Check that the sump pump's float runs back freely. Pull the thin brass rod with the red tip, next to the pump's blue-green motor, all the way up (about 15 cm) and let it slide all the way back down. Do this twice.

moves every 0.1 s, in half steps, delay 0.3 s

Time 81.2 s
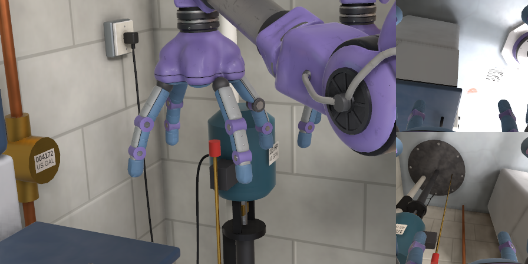C515 R565571510500600500412500453196t500390679i609500679m500609679r391500679 L499567470500600500588500547195t500610679i610500679m500390679r390500679

hold
L498500507504496501500
L498502516511492500500
L495506527518486499500
L494508537525478500500
L495510544531474501500
L495510547532474502500
L492508547532476502500
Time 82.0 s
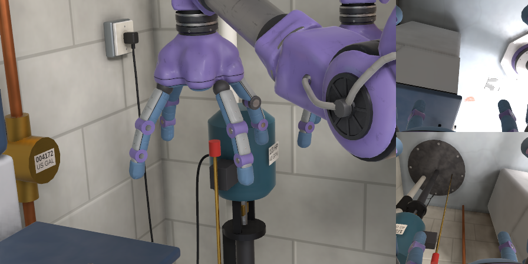C515 R565571510500600500412500453196t500390679i609500679m500609679r391500679 L498568475499599511583494556195t500610679i610500679m500390679r390500679

L494508545534476501500
L494510545535474502500
L494512545534474503500
L495510547532474502500
L495508547532474502500
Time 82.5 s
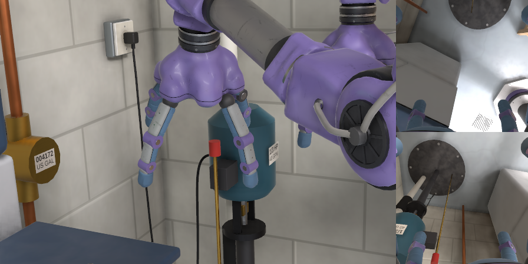C515 R565571510500600500412500453196t500390679i609500679m500609679r391500679 L496570488493592538568477569195t500610679i610500679m500390679r390500679

L495512547532474502500
L495512547534476503500
L495512547534476503500
L496510548535474502500
L496512548532474502500
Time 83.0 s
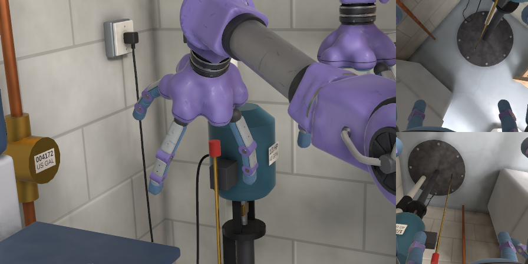C515 R565571510500600500412500453196t500390679i609500679m500609679r391500679 L494572500481580557553459574195t500610679i610500679m500390679r390500679

L495512547532474502500
L493512548534474503500
L493512548534474503500
L496510545530476502500
L498508538525480503500
